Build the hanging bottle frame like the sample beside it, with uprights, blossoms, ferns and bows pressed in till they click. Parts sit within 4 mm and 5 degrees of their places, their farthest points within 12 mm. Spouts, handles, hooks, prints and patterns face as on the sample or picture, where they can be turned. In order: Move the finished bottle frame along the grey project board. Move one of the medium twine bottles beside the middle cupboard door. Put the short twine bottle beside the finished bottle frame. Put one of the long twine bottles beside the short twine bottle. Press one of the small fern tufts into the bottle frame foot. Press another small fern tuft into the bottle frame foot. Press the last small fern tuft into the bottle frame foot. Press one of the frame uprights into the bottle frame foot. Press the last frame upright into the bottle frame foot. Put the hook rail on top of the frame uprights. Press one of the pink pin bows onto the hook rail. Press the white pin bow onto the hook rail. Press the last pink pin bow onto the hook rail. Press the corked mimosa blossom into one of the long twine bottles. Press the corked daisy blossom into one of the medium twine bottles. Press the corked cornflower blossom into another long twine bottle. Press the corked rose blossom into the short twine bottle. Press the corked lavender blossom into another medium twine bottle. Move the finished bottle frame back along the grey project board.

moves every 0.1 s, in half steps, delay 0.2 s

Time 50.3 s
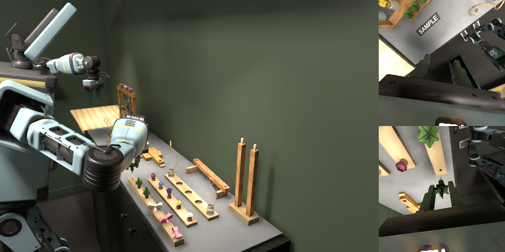C518 R445629515483594530413500451029e449585423 L373594633499600498465498406050e298549650

R494500613e532516612
R494500617500500500500
R494498617500500500500
R494498617
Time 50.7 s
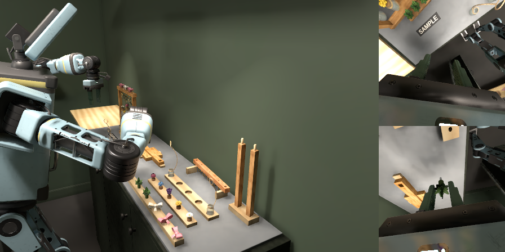C518 R444628538482594529413499450029e456589447 L373594633499600498465498406050e298549650

R495500615
R495500615
R495500609
R496502598
